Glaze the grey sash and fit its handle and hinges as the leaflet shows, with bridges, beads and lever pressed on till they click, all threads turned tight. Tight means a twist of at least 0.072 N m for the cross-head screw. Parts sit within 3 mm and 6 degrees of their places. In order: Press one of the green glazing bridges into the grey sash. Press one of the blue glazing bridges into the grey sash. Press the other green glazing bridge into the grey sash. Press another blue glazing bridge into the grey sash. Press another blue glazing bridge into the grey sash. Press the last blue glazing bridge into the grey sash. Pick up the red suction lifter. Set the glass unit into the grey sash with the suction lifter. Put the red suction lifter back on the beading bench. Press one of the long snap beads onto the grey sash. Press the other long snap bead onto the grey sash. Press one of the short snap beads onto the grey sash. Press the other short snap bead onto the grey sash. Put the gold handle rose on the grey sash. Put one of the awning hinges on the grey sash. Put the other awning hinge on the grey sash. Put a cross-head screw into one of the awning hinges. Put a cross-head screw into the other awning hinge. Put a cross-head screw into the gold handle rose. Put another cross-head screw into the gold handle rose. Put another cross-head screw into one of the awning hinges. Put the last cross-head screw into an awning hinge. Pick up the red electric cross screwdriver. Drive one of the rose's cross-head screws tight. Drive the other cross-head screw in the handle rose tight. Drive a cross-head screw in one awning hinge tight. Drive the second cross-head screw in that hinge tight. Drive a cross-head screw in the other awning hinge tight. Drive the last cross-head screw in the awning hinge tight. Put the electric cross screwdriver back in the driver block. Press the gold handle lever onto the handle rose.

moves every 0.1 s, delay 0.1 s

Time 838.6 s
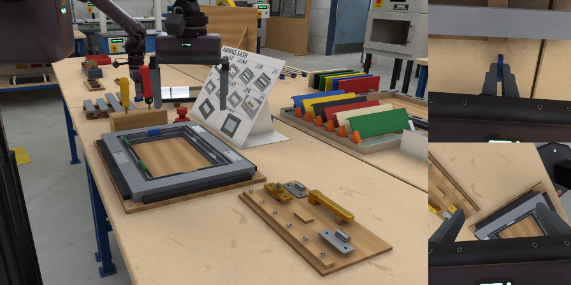C522 R488550414500600500400500508110e457462349 L416606644500600500464500593006e386493589

L513464487500512500500
L525474478500517500500
L536484470500518501500
L544491463500517501500
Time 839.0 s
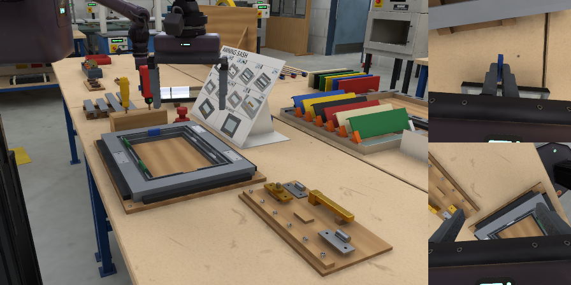C522 R488550413500600500400500508110e457462349 L425593637500600500484500599006e378491588

L546495459500515500500
L543496455499514500500
L539497452499515500500
L535498450500518500500
